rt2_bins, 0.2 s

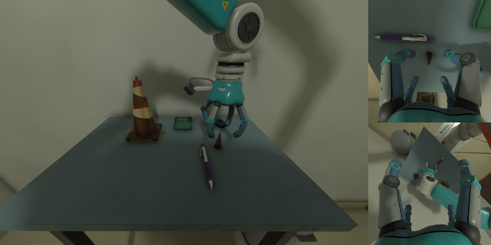R 408 -97 431, 0 0 -100, 0 100 0, 126, tips 0 -73 123, 72 0 123, 0 72 123, -72 0 123. L 467 -50 69, 0 0 -100, 58 81 -1, 73, tips 0 43 123, 43 0 123, 0 -43 123, -44 0 123. Base. Camera 168 12 242, 87 11 -48, 13 -99 0

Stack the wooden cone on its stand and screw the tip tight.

0 128 128 128 128 128 128 0 128 128 128 128 128 128 128 128 128 128 128 128 128 127 116 128 128 128 153 128 124 128 124 128 128 128 132 128 132 128 128 128 128 128
